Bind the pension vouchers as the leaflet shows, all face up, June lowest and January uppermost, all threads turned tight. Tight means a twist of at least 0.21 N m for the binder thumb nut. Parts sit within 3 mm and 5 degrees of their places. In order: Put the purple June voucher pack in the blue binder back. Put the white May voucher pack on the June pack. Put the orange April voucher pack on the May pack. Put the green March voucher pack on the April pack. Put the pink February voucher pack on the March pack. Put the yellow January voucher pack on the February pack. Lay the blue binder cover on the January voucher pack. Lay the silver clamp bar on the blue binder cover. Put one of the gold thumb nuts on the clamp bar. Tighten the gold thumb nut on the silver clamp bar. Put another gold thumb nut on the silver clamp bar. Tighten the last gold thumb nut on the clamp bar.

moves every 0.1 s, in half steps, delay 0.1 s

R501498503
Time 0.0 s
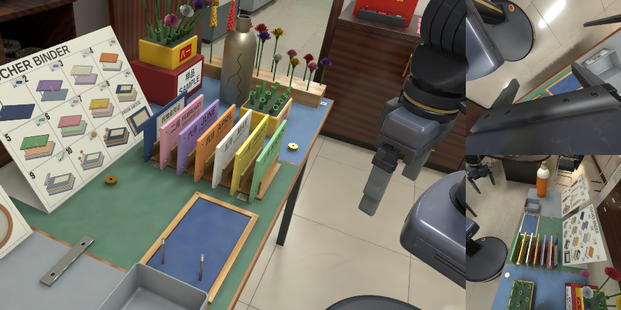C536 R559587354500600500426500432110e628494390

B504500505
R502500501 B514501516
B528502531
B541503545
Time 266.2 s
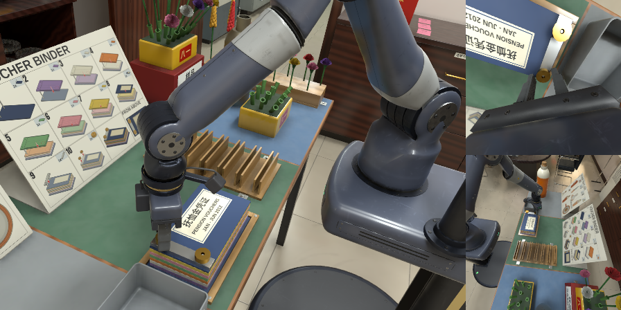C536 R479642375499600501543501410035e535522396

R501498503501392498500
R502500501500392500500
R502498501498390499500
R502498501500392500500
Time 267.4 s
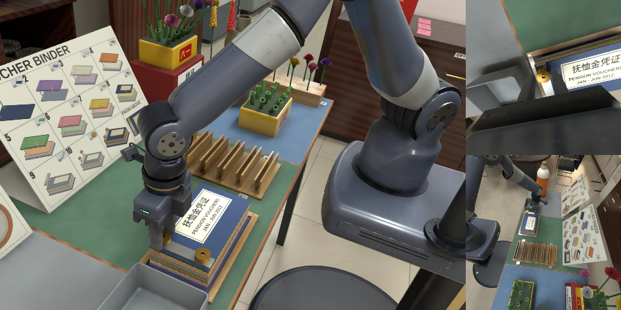C536 R479642375499600500520500598035e535522396

R502500501500436500500
hold
hold
R502498501500500500500
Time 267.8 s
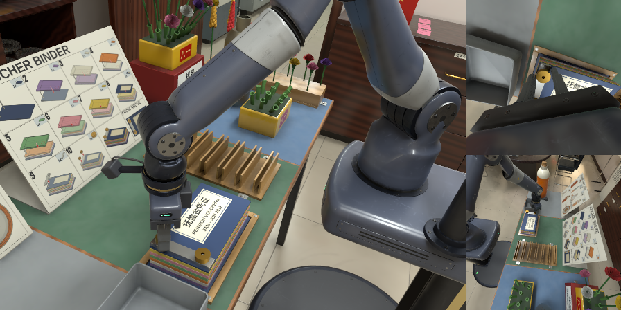C536 R479642375499600500481499598035e535522396

hold
R502498501500508500466
R501498503500546500500
R501498503500588500500
R502498501500606500500
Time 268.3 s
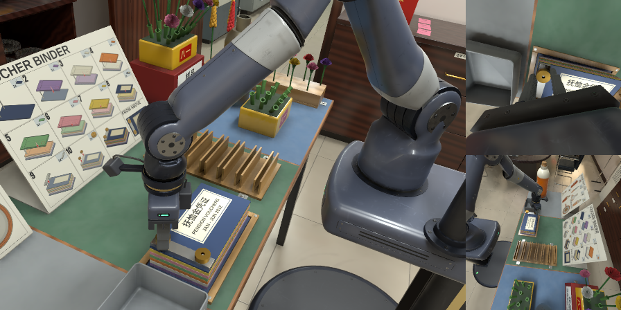C536 R479642375500600501505500600028e535522396

R502498501499608502500
R502498501499608502500
R502498501500610500500
R502498501500610500500
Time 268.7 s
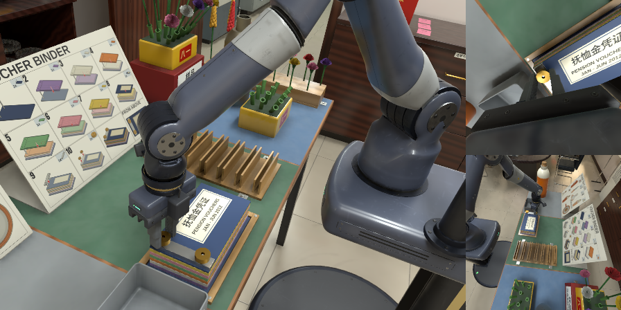C536 R479642375500600500577500564027e535522396

R502498501500610500500
R502498501499610502500
R502498501499608502500
R502498501502608501500
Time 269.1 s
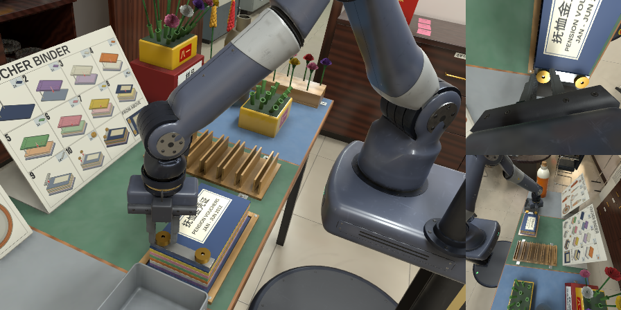C536 R479642375500600500599500485027e535522396

R502498501502610501500
R502498501499610502500
R500498500499608502500
R501498503501610503500
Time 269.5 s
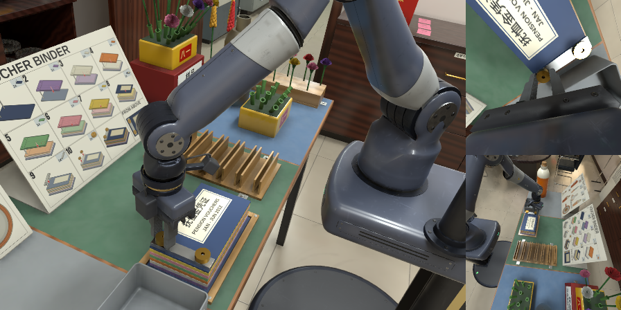C536 R479642375500600500555500417027e535522396

R501498503501608503500
R502498501502610501500
R502498501500610500500
R502498501500610500500
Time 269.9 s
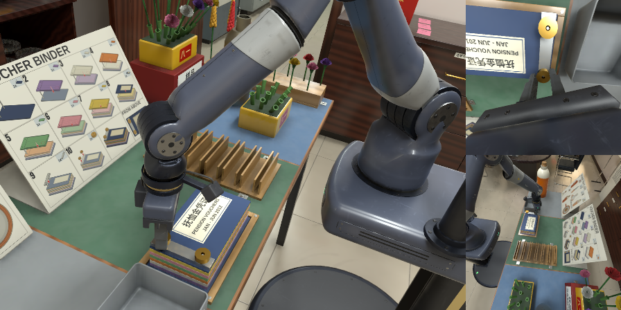C536 R479642375500600500475500403027e535522396

R502498501502610501500
R502498501502610501500
R502498501500610500500
R502498501499608502500
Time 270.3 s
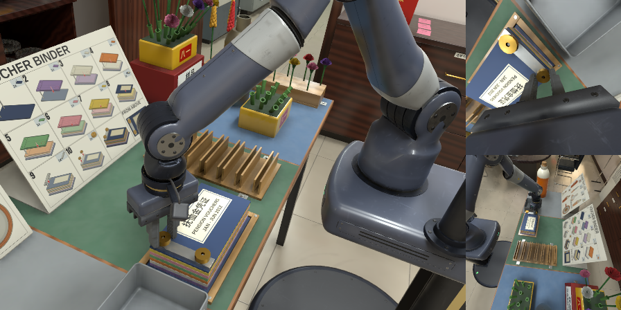C536 R479642375500600501411500454027e535522396

R502498501499608502500
R502498501499608502500
R500498500499610502500
R500498500501610503500
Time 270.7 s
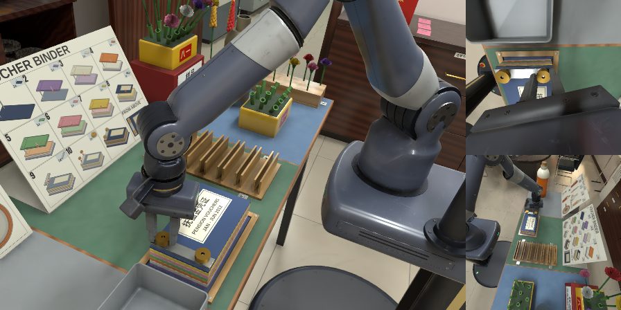C536 R479642375500600500406500534027e535522396

R500498500501594503510
R502498501499518502508
R501498503500440500500
R501498503502404501500
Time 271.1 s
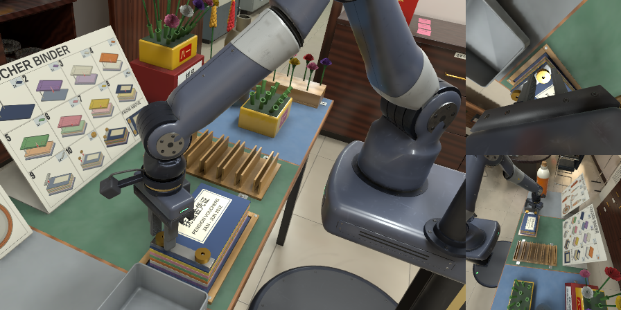C536 R479642375500600500424500565035e535522396

R502500501500398500500
R502500501500398500500
R501498503500396500500
R502498501500398500500
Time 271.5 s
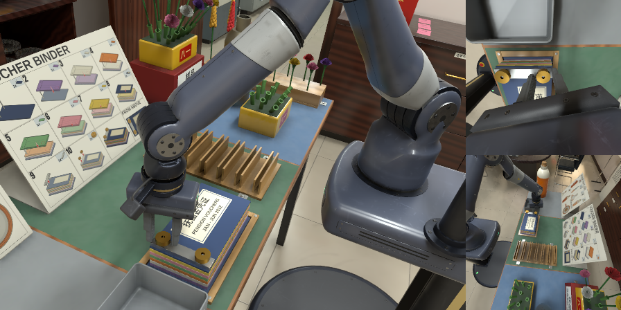C536 R479642375499600501400499493035e535522396

R502498501500398500500
R502498501500398500500
R502498501501398498500
R502498501501398498500
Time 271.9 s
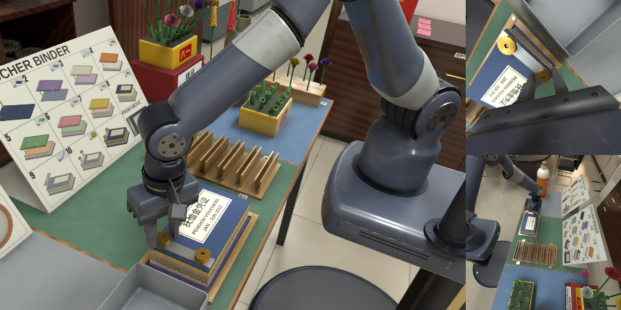C536 R479642375499600501435500424035e535522396

R502498501498398499500
R501498503498396499500
R501500503500398500500
R502500501500398500500
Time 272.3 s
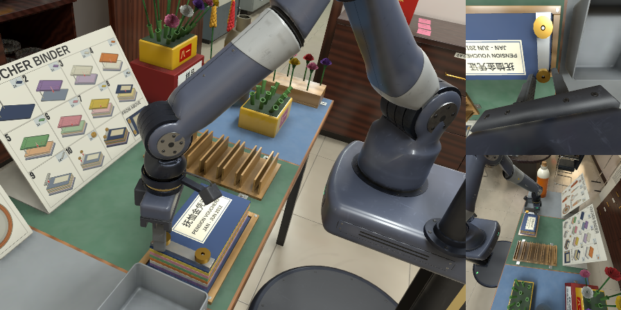C536 R479642375500600500508500400035e535522396

R502498501500398500500
R502498501500396500500
R502498501500398500500
R502498501500398500500
